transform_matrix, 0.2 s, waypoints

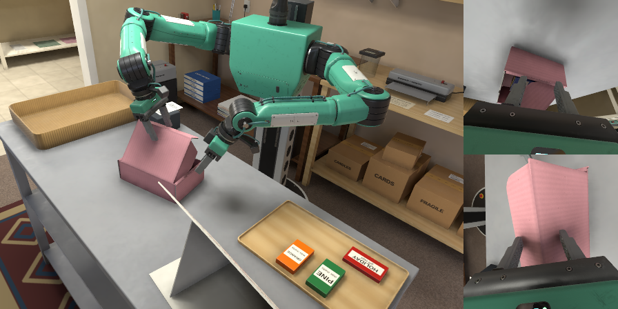R 679 -94 991, -19 24 -95, 98 3 -19, 65. L 692 70 931, 20 -48 -86, 96 28 7, 50. Base. Camera 1412 532 1528, -75 -38 -55, -49 87 6
right matrix: 0.011 0.982 -0.188 0.679 0.971 0.035 0.239 -0.094 0.241 -0.185 -0.953 0.991; gripper: 0.065
left matrix: -0.206 0.957 0.203 0.692 0.833 0.280 -0.477 0.070 -0.514 0.071 -0.855 0.931; gripper: 0.050
base: 0.000 0.000 0.000

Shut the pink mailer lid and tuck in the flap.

right matrix: 0.013 0.987 -0.159 0.677 0.970 0.026 0.240 -0.094 0.241 -0.157 -0.958 0.988; gripper: 0.062
left matrix: -0.009 1.000 0.005 0.702 0.905 0.011 -0.425 0.049 -0.425 0.000 -0.905 0.914
